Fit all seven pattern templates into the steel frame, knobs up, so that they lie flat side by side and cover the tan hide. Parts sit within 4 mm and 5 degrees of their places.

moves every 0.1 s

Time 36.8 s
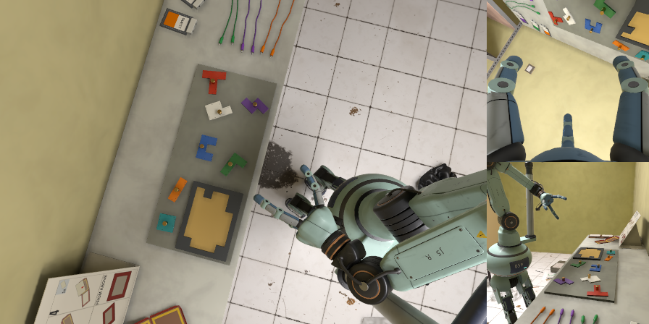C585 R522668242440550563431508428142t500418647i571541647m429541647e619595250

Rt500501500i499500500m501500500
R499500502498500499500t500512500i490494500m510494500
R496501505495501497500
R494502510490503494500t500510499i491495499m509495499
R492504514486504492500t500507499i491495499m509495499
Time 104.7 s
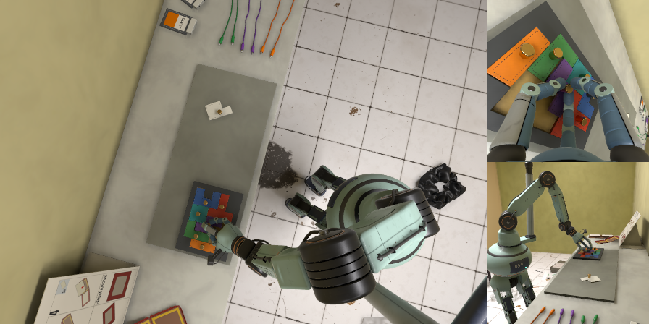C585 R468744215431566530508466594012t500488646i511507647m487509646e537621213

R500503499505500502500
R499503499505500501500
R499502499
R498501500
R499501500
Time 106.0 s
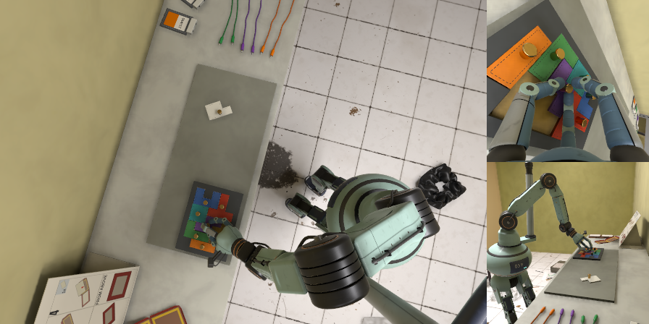C585 R468745214431564534508461592016t500485646i513508647m485510646e536623211

Rm495502500
R500499500m499499500
Rt500497501
hold
hold
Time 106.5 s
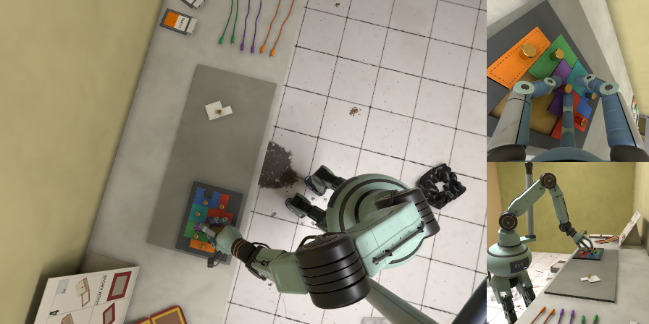C585 R468745214431564534508461592025t500480646i518510647m482510646e536623211

R500494500t500498500
R500486501
R500479506500501500500
R501476513500503500500t500501500
R502480526500505500500
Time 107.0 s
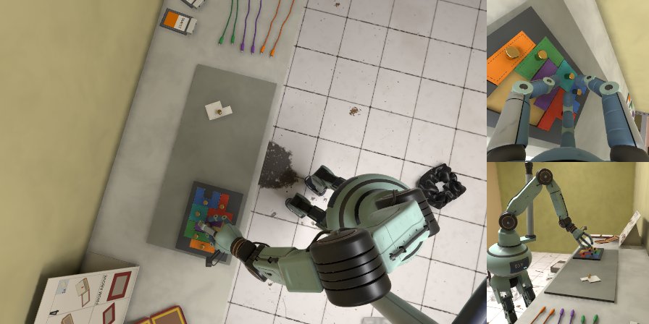C585 R468735219432564536511461591025t500479646i518510647m483510646e541617214

R503487538499507499500
R503494547499509499500
R504498550500510499500
R504499552500510499500
R504500552499510499500
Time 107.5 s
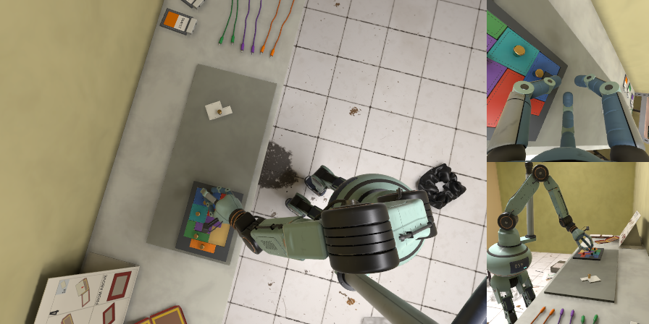C585 R471733245440566545526462589025t500479646i518510647m483510646e544613226

R504500552499510499500
R504500551499510499500
R504500551499510499500
R504500551500510499500
R504500551500510499500
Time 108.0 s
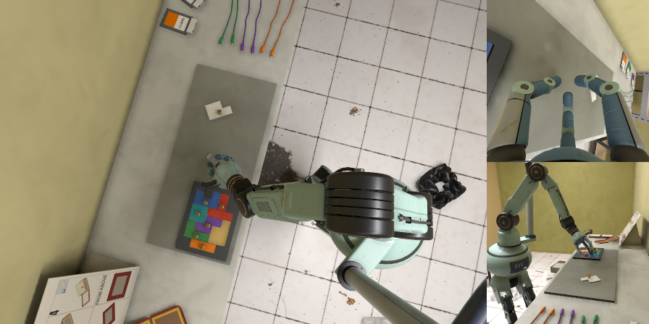C585 R474733274451568554541463583025t500480646i518510647m483510646e545613239

R504500551499510499500
R504499551499510499500
R504500551499510499500
R504504551499509499500
R503507549499509499500
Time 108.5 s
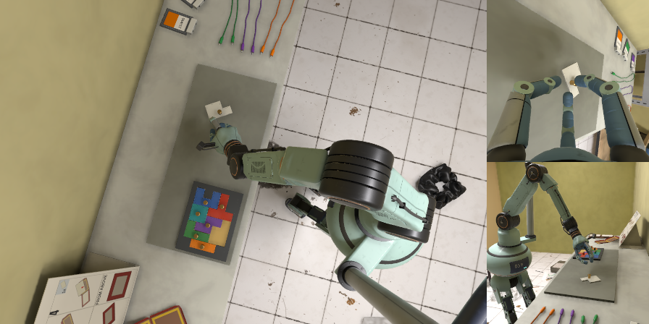C585 R477734302462570561555464575025t500480646i518510647m483510646e546616250

R503510543499508500500
R503513534500507500500
R502511522500505500500
R501508512
R500504505
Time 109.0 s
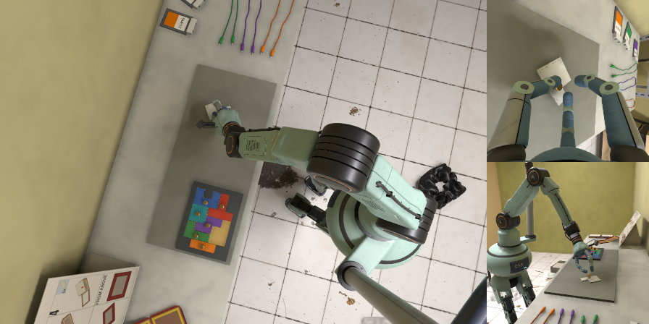C585 R479740316468571563562465570025t500480646i518510647m483510646e543622258

hold
R500500500
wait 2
R500503500
R500507500500501500500
R500511501
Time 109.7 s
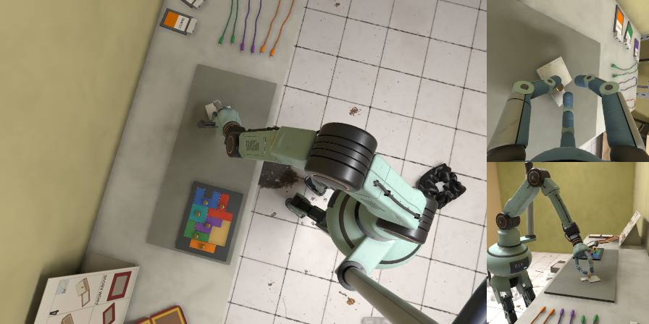C585 R479741316469571563562465570025t500480646i518510647m483510646e542623259

R500513500
R501511500
R500507500t500505500i495497499m504498500
R500506500
R500505500t500505500i495497500m504497500
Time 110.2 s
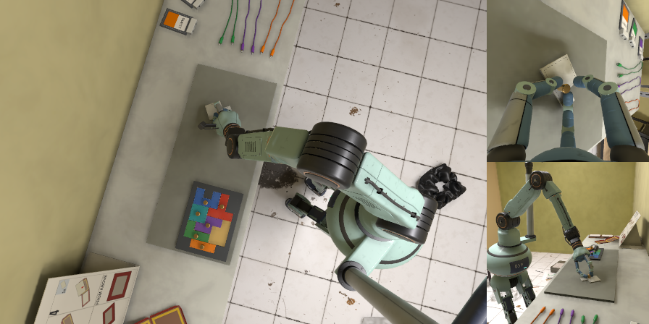C585 R479746317469571563562465570018t500483647i515509646m485509647e539627260

Rt500505500i496498500m504497500
Rt500499500i496498500m500499500
Ri495497500m499500500
hold
Rt500502500i499499499m503498499
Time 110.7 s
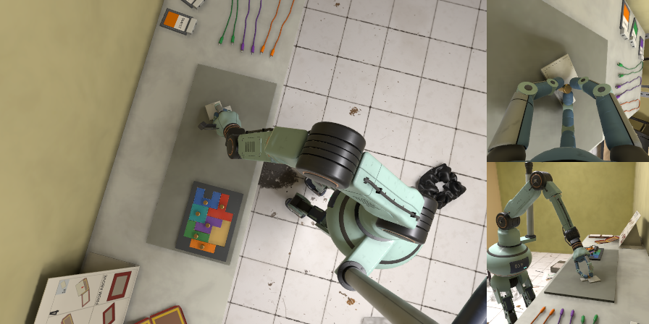C585 R479747317469571563562465570013t500485646i510506647m486508647e539627260

Rt500505499i495497497m507495497
Rt500506498i494497496m508495496
hold
Ri494496496
hold
R500499500m506495497
R500494500
R500486499
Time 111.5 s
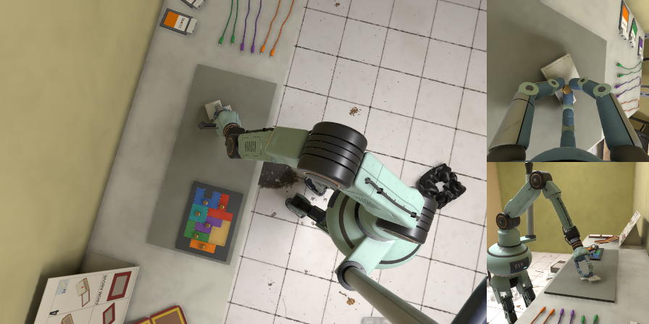C585 R479745317469571563562465570011t500486646i509505646m487508646e539626260

R500478496500499500500
R501473491500497500500
R502475478500494500500
R502480465500491500500
R502490457500489499500
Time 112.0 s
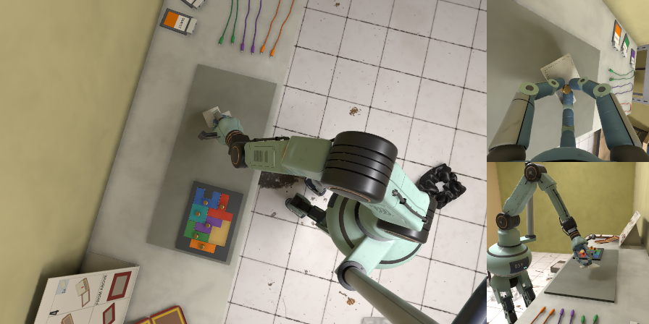C585 R479733305462571560554465576011t500486646i509505646m487508646e547616254

R503497453500488499500i495498498
R503500451500487500500
R502500451500487501500
R502501451500487500500
R503500451500487500500i496498498m505495497
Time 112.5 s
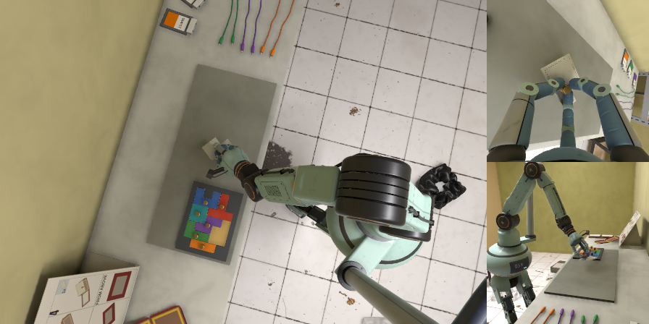C585 R480733277449570549534464587011t500486646i509506646m487508647e550611244

R503500451499487500500t500504498i497498498m504495498
R503500451499487500500i496498498m505495497
R502500451500487500500t500505498m506495497
R502501450500487500500i495497497
R502501451499487500500i496498498m505496497
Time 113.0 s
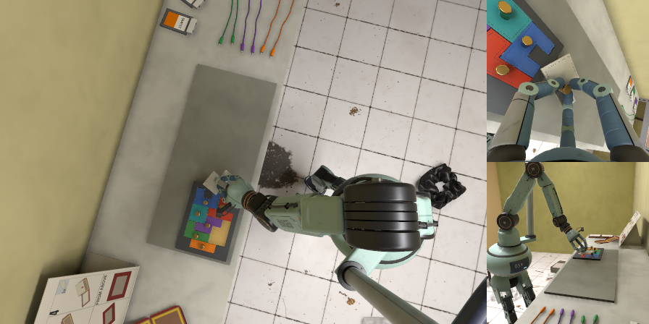C585 R480733249438570535512465593011t500485646i509505646m487507647e551608235

R502500451499487500500i496497498m506495497
R503500451500487500500
R502500450500487500500m505496497
R502500451499487500500m506495497
R502501452499487500500t500506497
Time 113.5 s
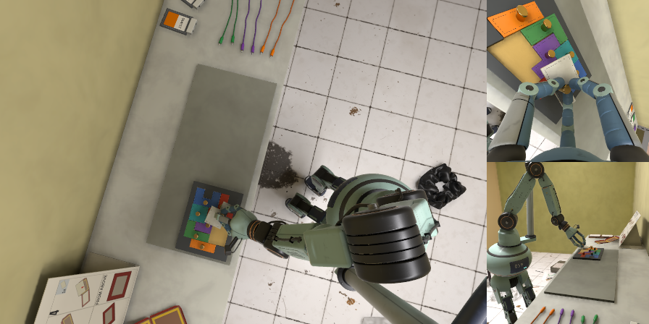C585 R481733222431570519489465593011t500485646i510505646m487507647e552607225

R502506459500488500500
R501511466500490500500
R501514476499494500500
R501514486499496500500t500504499i498499499m504496498
R500512494
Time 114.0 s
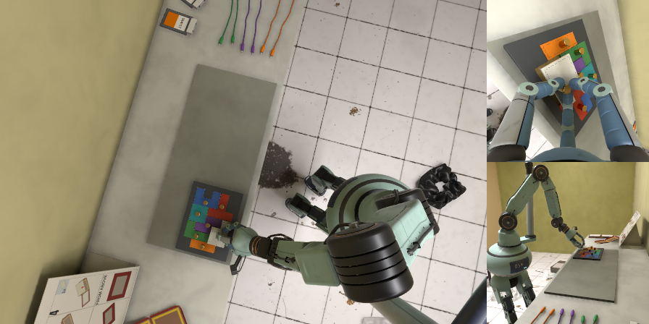C585 R481739207430570509477465591011t500485647i510505646m487508647e547611217

R499509499t500504498
R500505501
hold
hold
hold
hold
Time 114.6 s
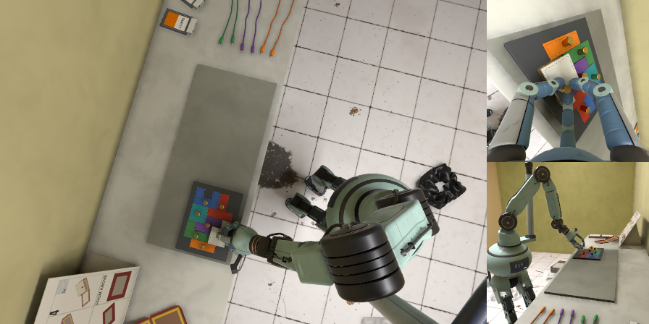C585 R481741207430570509477465591012t500485646i510506646m487508647e545613217

R499502499505500499500
R499504498508500498500
R500505498506500498500
R500504499
R500503500
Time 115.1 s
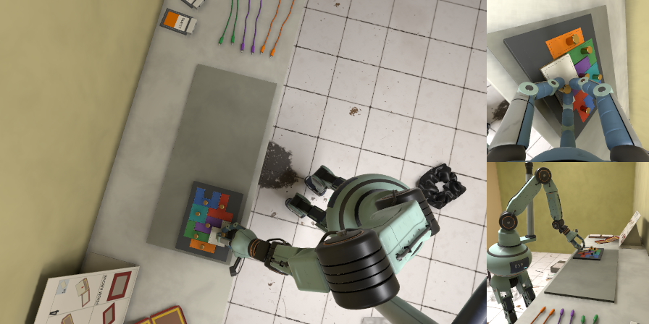C585 R481743207431571515476459588012t500485646i510506646m487508647e543615214

R500502500
R501501499
R501501498
R501501499498500499500
R500502500495500498500
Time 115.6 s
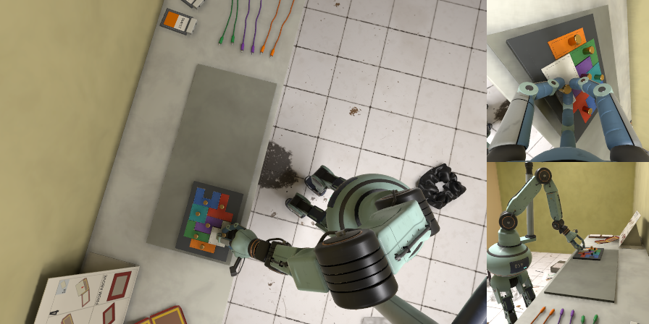C585 R481744207432572513475461589012t500485646i510506646m487508647e543615214

R500503501495500498500
R499504501496499498500
R499502501497499499500
hold
R500500500
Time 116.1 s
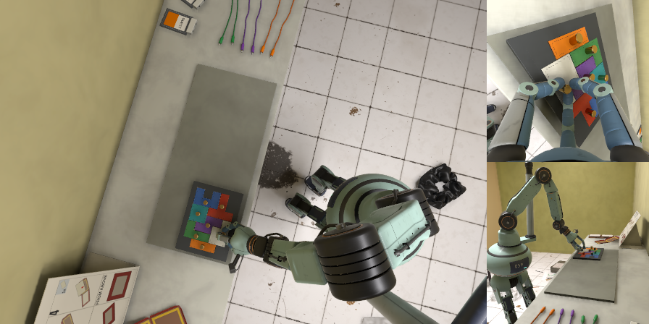C585 R481745207433574508474466590012t500486646i510506646m487508647e543615216

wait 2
Rt500502499i499499499m502498498
Rt500501500i499500500m501500500
R500499500t500498500i502501500m498501500
Rt500496500i504502500m496502500
Rt500495500i505502500m496502500
Rt500497500i506503500
hold
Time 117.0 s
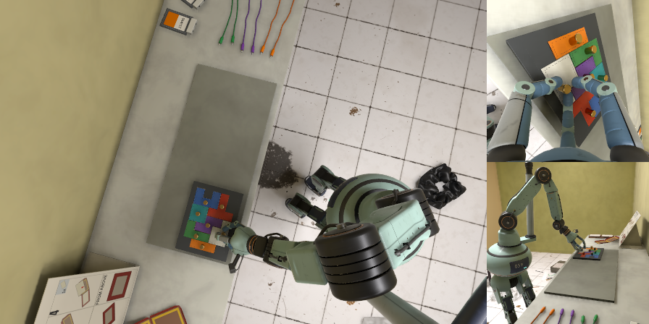C585 R481745207433574508474466590021t500481646i515508646m483510647e543615216

hold
Rt500499500
Rm499500500
R499499500
Rt500499501
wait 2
